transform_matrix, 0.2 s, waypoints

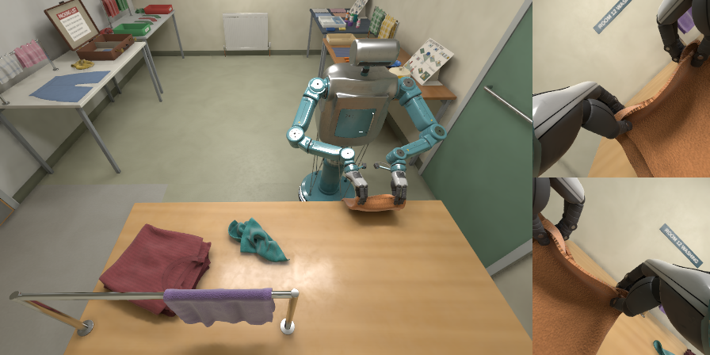R 668 -93 930, 58 6 -81, 81 8 58, 3, tips 17 37 124, 22 55 125, 5 55 124. L 668 68 929, 57 -6 -82, -81 9 -58, 3, tips 16 -37 124, 21 -54 125, 5 -55 124. Base. Camera 1347 -516 1793, -70 0 -72, 1 100 -1
right matrix: -0.101 0.808 0.581 0.668 0.995 0.082 0.059 -0.093 0.000 0.584 -0.812 0.930; gripper: 0.003; thumb: 0.017 0.037 0.124; index: 0.022 0.055 0.125; middle: 0.005 0.055 0.124
left matrix: -0.106 -0.811 0.575 0.668 -0.994 0.088 -0.060 0.068 -0.002 -0.578 -0.816 0.929; gripper: 0.003; thumb: 0.016 -0.037 0.124; index: 0.021 -0.054 0.125; middle: 0.005 -0.055 0.124
base: 0.000 0.000 0.000

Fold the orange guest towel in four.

right matrix: -0.101 0.805 0.585 0.674 0.995 0.082 0.059 -0.093 0.000 0.588 -0.809 0.923; gripper: 0.000; thumb: 0.017 0.056 0.117; index: 0.020 0.044 0.121; middle: 0.005 0.051 0.122
left matrix: -0.114 -0.807 0.580 0.674 -0.994 0.094 -0.064 0.069 -0.002 -0.583 -0.812 0.922; gripper: 0.000; thumb: 0.017 -0.056 0.117; index: 0.020 -0.043 0.120; middle: 0.005 -0.050 0.122
